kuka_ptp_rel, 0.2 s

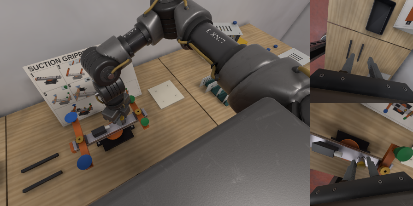R joints 93 8 -109 109 -72 -4 156, 432 -63 973, 0 0 -100, 56 -83 0, 31. L joints 116 53 -122 116 -74 10 64, 461 380 1079, 0 0 -100, 100 8 0, 40. Torso joints 840. Base. Head -30 56. Camera 112 -35 1524, 48 -28 -83, -50 -86 0

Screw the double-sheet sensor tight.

R: PTP_REL {A1 0.51, A2 -0.29, A3 -0.76, A4 -0.12, A5 0.82, A6 0.37, A7 -13.12}
R: GRIP(36.1)
L: PTP_REL {A1 -0.01, A2 0.07, A3 -0.03, A4 -0.06, A5 0.02, A6 0.00, A7 -0.13}
